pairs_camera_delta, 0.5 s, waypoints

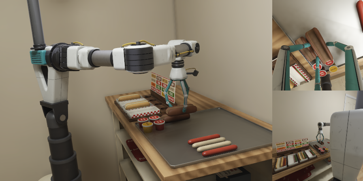R 216 84 1358, 9 96 26, -70 25 -67, 65, tips 0 -37 199, 36 21 200, -33 18 199. Base. Camera 504, -10 -97 -23

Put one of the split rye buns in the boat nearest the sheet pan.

position x=-41 y=-24 z=+39 rotation rx=-0.1 ry=+0.1 rz=+0.0 grip=-16 thumb thumb_x=+0 thumb_y=+2 thumb_z=+0 index index_x=-4 index_y=-3 index_z=-1 middle middle_x=+1 middle_y=+1 middle_z=+0
